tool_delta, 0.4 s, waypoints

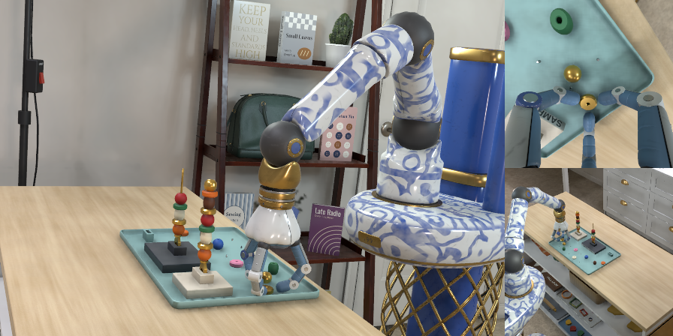R 61 398 1053, -1 100 1, 61 1 -79, 31, tips 0 -23 132, 20 12 132, -20 12 132. Camera 406, 2 18 98, 100 -9 0

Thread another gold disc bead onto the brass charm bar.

R500500500500500500491t500505500i496498500m504497500
